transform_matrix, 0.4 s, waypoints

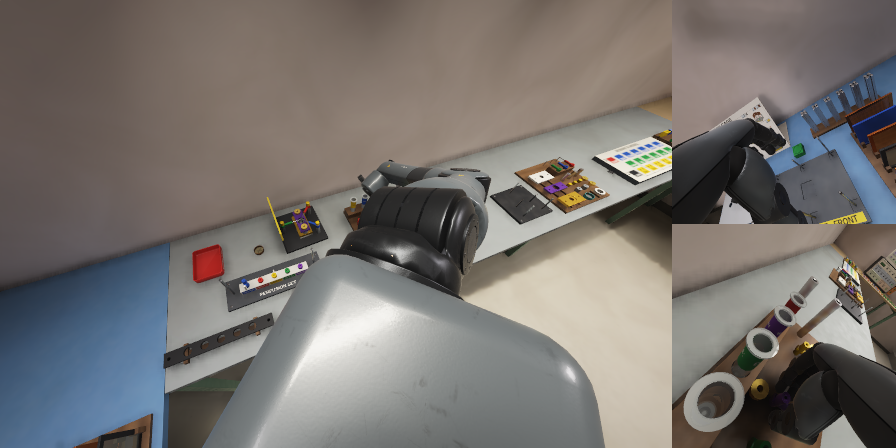R 159 -698 42, 9 13 -99, -68 -72 -16, 21, tips 17 28 123, 25 66 124, 6 65 124, -13 40 66. L 328 402 348, 0 1 -100, -51 -86 -1, 96, tips 17 13 122, 29 -106 123, 6 -107 125, -18 -107 121. Base. Head -65 54. Camera 81 -67 799, 25 -54 -81, -91 -42 0
right matrix: 0.727 -0.680 0.092 0.159 -0.686 -0.716 0.129 -0.698 -0.022 -0.157 -0.987 0.042; gripper: 0.021; thumb: 0.017 0.028 0.123; index: 0.025 0.066 0.124; middle: 0.006 0.065 0.124; ring: -0.013 0.040 0.066
left matrix: 0.861 -0.509 0.002 0.328 -0.509 -0.861 0.009 0.402 -0.003 -0.009 -1.000 0.348; gripper: 0.096; thumb: 0.017 0.013 0.122; index: 0.029 -0.106 0.123; middle: 0.006 -0.107 0.125; ring: -0.018 -0.107 0.121
base: 0.000 0.000 0.000
head: -1.140 0.938

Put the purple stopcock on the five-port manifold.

right matrix: 0.723 -0.684 0.095 0.159 -0.691 -0.712 0.126 -0.698 -0.019 -0.157 -0.987 0.043; gripper: 0.012; thumb: 0.017 0.032 0.123; index: 0.025 0.062 0.124; middle: 0.006 0.059 0.125; ring: -0.013 0.040 0.067
left matrix: 0.861 -0.509 0.001 0.328 -0.509 -0.861 0.008 0.403 -0.003 -0.008 -1.000 0.348
base: 0.000 0.000 0.001
